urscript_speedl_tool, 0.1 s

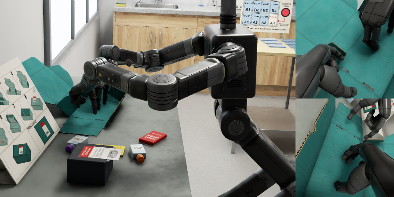R -169 623 1856, 0 100 0, -35 0 -94, 55, tips 15 12 125, 24 84 125, 6 81 125, -10 40 66, -21 39 60. L -210 591 1706, 11 98 16, 76 2 -64, 51, tips 15 -2 124, 15 -93 125, 6 -44 75, -10 -40 66, -21 -39 60. Base. Camera 1490, 1 30 95, 100 -4 0

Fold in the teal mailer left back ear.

speedl(in_tool([0.000, 0.000, 0.000, 0.00, 0.00, 0.00]), a=5) # right
rq_move(148) # right
set_thumb([0.005, 0.034, -0.005]) # right
set_index([-0.005, -0.035, 0.000]) # right
set_middle([0.000, -0.032, -0.005]) # right
set_ring([0.000, 0.000, -0.015]) # right
set_little([-0.001, 0.000, -0.010]) # right
speedl(in_tool([-0.130, 0.173, -0.001, -0.11, -0.10, 0.55]), a=5) # left
rq_move(119) # left
set_thumb([0.000, 0.000, 0.000]) # left
set_index([0.001, 0.008, 0.011]) # left
set_middle([0.000, 0.000, 0.000]) # left
set_ring([0.000, 0.000, 0.000]) # left
set_little([0.000, 0.000, 0.000]) # left
set_base([0.000, 0.000, 0.00])
